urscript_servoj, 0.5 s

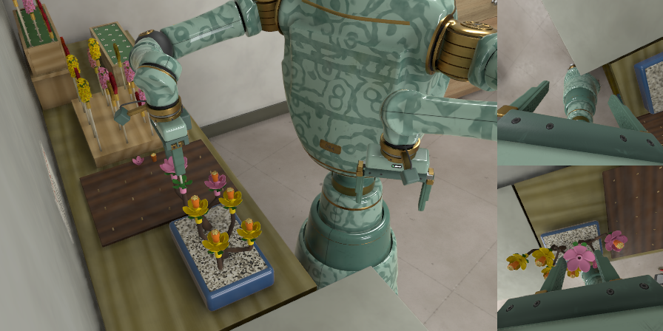R joints 81 36 -66 97 131 -136 134, 487 -186 304, 0 0 -100, -44 -90 0, 52. L joints 107 60 -108 143 -122 97 -103, 294 222 261, 0 0 -100, 41 -91 0, 110. Torso joints 387. Base. Camera 1011 473 949, -59 -51 -63, -62 79 -6
servoj([1.4111, 0.6321, -1.1507, 1.6995, 2.2928, -2.3669, 2.3441]) # right
rq_move(134) # right
servoj([1.8683, 1.0495, -1.8827, 2.5001, -2.1238, 1.6977, -1.7990]) # left
rq_move(0) # left
set_torso([0.387])
set_base([0.000, 0.000, 0.0000])

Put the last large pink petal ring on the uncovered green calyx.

servoj([1.3778, 0.6301, -1.1482, 1.7152, 2.2531, -2.3433, 2.3377]) # right
rq_move(141) # right
set_base([0.000, 0.000, 0.0004])
